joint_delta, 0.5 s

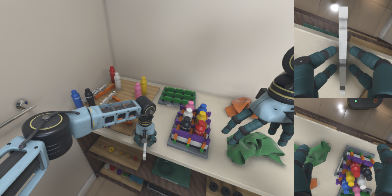R joints -8 126 23 119 -53 83 127, 379 -287 1163, 0 0 -100, 0 100 0, 112, tips 19 -66 131, 19 66 131, -19 66 131, -19 -66 131. L joints 82 8 -99 63 -92 78 144, 535 18 909, 0 0 -100, 3 100 0, 21, tips 18 19 131, 19 -18 131, -19 -19 131, -19 19 131. Torso joints 750. Base. Head 1 37. Camera 141 0 1465, 80 2 -60, 2 -100 0

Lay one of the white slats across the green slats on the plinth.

L500500500500500500500487t500493500i500507500m500507500r500493500 B500500500 E501500
